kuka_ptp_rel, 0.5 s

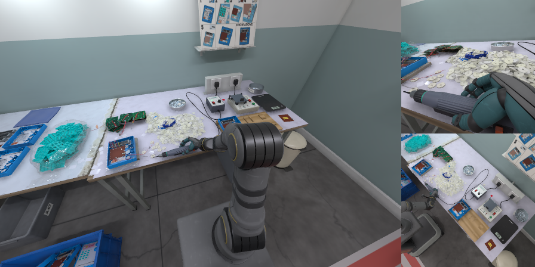R joints 11 14 0 131 97 47 -75, 460 95 20, -1 77 -64, 100 1 0, 30, tips 12 16 104, 21 59 105, 5 59 105. Torso joints 339. Base. Head -17 45. Camera 17 135 574, 68 -21 -71, -29 -96 0

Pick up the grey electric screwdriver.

GRIP(15.6)
SET_thumb({thumb_x 0.0, thumb_y 1.0, thumb_z 0.0})
